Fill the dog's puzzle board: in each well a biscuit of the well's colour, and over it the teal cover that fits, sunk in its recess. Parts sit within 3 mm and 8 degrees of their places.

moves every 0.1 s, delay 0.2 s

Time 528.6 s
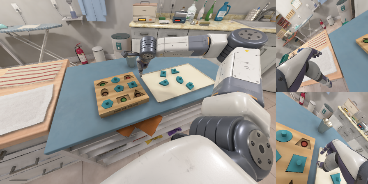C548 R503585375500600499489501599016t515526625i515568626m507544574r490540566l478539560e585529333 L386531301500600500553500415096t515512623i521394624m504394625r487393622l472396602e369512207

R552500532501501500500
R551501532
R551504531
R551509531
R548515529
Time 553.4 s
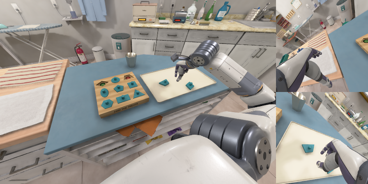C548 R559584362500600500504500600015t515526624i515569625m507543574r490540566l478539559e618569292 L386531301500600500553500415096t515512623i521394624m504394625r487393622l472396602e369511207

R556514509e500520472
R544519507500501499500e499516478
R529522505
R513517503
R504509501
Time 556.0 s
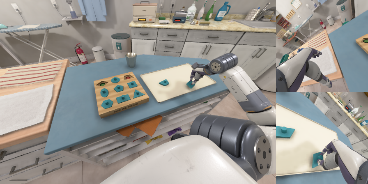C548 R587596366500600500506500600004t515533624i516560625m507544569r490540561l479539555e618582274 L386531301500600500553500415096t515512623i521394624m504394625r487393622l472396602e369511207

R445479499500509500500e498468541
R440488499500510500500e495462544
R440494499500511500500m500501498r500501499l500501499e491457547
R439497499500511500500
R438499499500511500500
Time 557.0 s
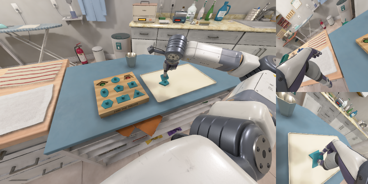C548 R535581366500600500537500593005t515533624i516560625m507545564r490542557l478541552e605542317 L386531301500600500553500415096t515512623i521394624m504394625r487393622l472396602e369511207

R439500499500511501500
R438499499500511501500
R438499499500510500500
R438499499500510500500
R438500499500510500500
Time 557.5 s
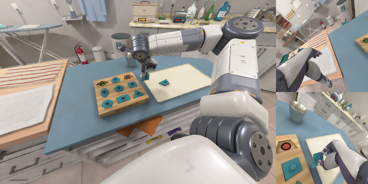C548 R505581365500600500553500585005t515533624i516560625m507545564r490542557l478541552e574521336 L386531301500600500553500415096t515512623i521394624m504394625r487393622l472396602e369511207

R439500498500511501500e430491505
R439500498500511501500e429486496
R439499499501510500500e429489491
R439500499501510500500
R439502499500510500500
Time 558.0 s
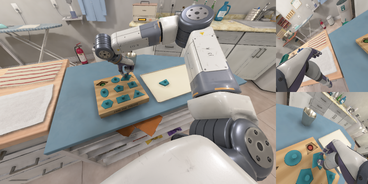C548 R475581365500600499568500573005t515533624i516560625m507545564r490542557l478541552e538516341 L386531301500600500553500415096t515512623i521394624m504394625r487393622l472396602e369511207

R440507499500510501500
R442512499500510501500
R453516499501508501500
R470518500501505500500
R487515501501503500500
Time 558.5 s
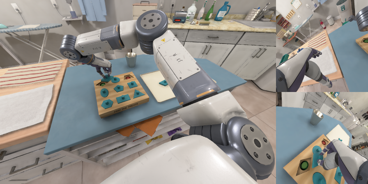C548 R445583365500600499580500561005t515533624i516560625m507545564r490542557l478541552e505521335 L386531301500600500553500415096t515512623i521394624m504394625r487393622l472396602e369511207

R497509501
R500502501
hold
hold
R500503500
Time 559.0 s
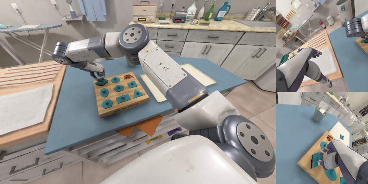C548 R437589365500600500583499556005t515533624i516560625m507545564r490542557l478541552e494527331 L386531301500600500553500415096t515512623i521394624m504394625r487393622l472396602e369511207

R500506499500501500500t501505499i501496499
R500510499t500502500i500499500
R500510500t500499500i500501500
R500508500t500497500i499503500
R500504500t500495500i500505500
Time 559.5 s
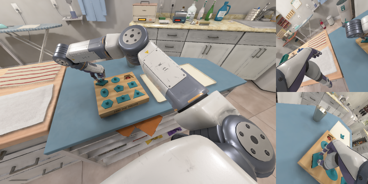C548 R437591364500600500583500556005t515532624i516561625m507545564r490542557l478541552e494528331 L386531301500600500553500415096t515512623i521394624m504394625r487393622l472396602e369511207

R500502500t500494500i499506500m500501503r500499504l500500502
Ri500504500m500501504l501498505
Rt500498500m500500505
Rr500500502l500500503
Rm499497505r500500502l500500502
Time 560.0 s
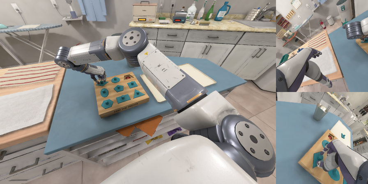C548 R437594364500600500583499556015t515526625i515567625m507545566r490541560l478541554e494529332 L386531301500600500553500415096t515512623i521394624m504394625r487393622l472396602e369511207

R500495500m499498504
R500486500m500499504r500500502
R511479501500504500500r500500502l500500501
R531479503500510500500r500500502
R549484505500516500500
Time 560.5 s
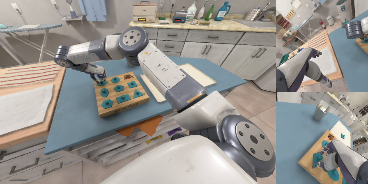C548 R437592364500600500583500556015t515526625i515568625m506543573r490541563l478540558e494528331 L386531301500600500553500415096t515512623i521394624m504394625r487393622l472396602e369511207

R560490507500519500500r500499501l501499501e547483518
R562496506499520500500e546480513
R562498506499520500500e547483511
R561499505500521500500e549489510
R562500506500521500500
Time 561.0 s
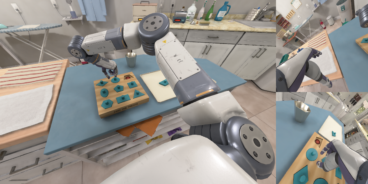C548 R459585366500600500594500534015t515526625i515568625m507543574r490540566l479539560e512520338 L386531301500600500553500415096t515512623i521394624m504394625r487393622l472396602e368512207

R562500507499521499500
R563500507499520499500
R562500506500520500500
R562500505500520500500
R561500506500520500500e549502496
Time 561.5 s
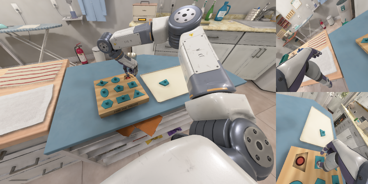C548 R489585369500600500600500499015t515526625i515568625m507543574r490540566l479539560e537517342 L386531301500600500553500415096t515512623i521394624m504394625r487393622l472396602e369512207

R561500506499520499500
R560501506499520499500
R561504506500520500500
R560508506500519500500
R558515505500518500500
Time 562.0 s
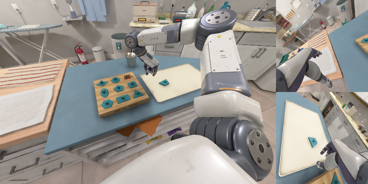C548 R520585372500600500594500466015t515526625i515568625m507543574r490540566l479539560e562520340 L386531301500600500553500415096t515512623i521394624m504394625r487393622l472396602e369512207

R546519504500515499500
R528521503500510499500
R512517502
R503509501
R500503500501500500500
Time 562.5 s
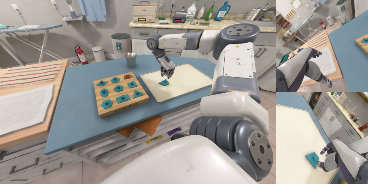C548 R544592374500600500581500441015t515526625i515568625m507543574r490540566l479539560e580527335 L386531301500600500553500415096t515512623i521394624m504394625r487393622l472396602e368512207

hold
hold
R500506500
R499513501t500506500i500495500
R500517500
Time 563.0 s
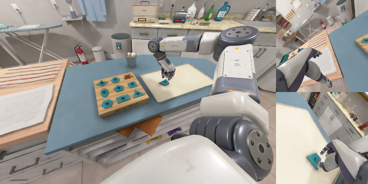C548 R545594374500600500580500440015t515526625i515568625m507543574r490540566l479539560e581528335 L386531301500600500553500415096t515512623i521394624m504394625r487393622l472396602e369512207

R500516500t500506500i500495500
R500510500t500505500i500494500
R500504500t500505500i500495500
Rt500501499i500498499
Rt501505498i501495498m500500499l500500499
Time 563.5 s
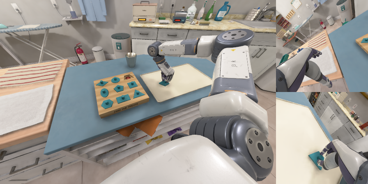C548 R545601374500600500580500440006t515532625i515562626m507543574r490540566l479539560e580531336 L386531301500600500553500415096t515512623i521394624m504394625r487393622l472396602e369511207

Rt501508497i501493497m500500497r500500497l501500497
Ri501493498
Rm500500497r500500497
R500495500t500507498m500500497r500500497l500500497
R500486500m500500497
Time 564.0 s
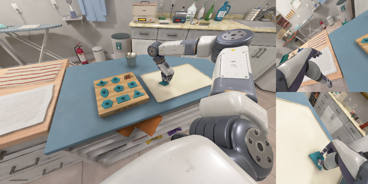C548 R545601374500600500580500441004t515533624i515561625m507543571r490540563l479539557e580531336 L386531301500600500553500415096t515512623i521394624m504394625r487393622l472396602e369511207

R498472500500498500500e500488497
R495459500500494500500m500500497r500501498l501501498e497478495
R490456501500488500500e492471495
R487465501500483500500e490475496
R484479501500480499500m500501498r500501498l500501499e489482499
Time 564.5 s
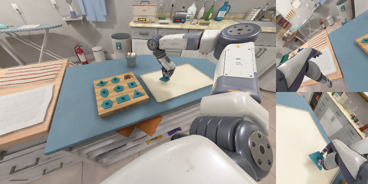C548 R544589374500600500583501445004t515533624i515561625m507544567r490540560l479540554e580526334 L386531301500600500553500415096t515512623i521394624m504394625r487393622l472396602e368511207

R484490502500479499500
R484496503500479500500
R484499502499479500500
R483500502500479500500r500501499
R483500502500479500500
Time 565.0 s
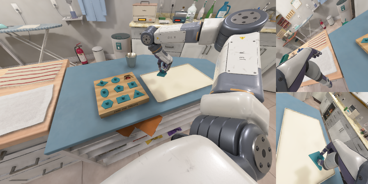C548 R536581375500600500597500476004t515533624i515561625m507545565r490541558l479541553e576518334 L386531301500600500553500415096t515512623i521394624m504394625r487393622l472396602e369512207

R484500502500480500500
R484500502500480500500
R484500501500479500500
R483500502500479500500e496494499
R484500502500479500500e497494498
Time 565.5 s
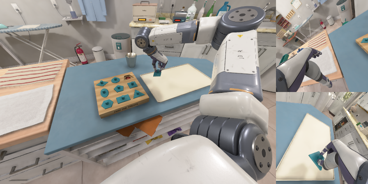C548 R528581376500600500599500511004t515533624i515561625m507545565r490542557l479541553e573517335 L386531301500600500553500415096t515512623i521394624m504394625r487393622l472396602e369512207

R484499502500480500500
R484499501500480501500
R483500502500479501500
R484501502500479500500
R484500502500479500500
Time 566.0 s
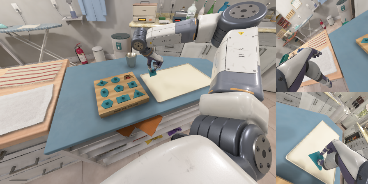C548 R520581377500600500589500545004t515533624i515561625m507545565r490542557l479541553e571515334 L386531301500600500553500415096t515512623i521394624m504394625r487393622l472396602e369511207

R484500502500479500500
R484500501500479501500e504506501
R484500501501479500500e505509502
R484500502501480500500
R484500502500479500500e505507501
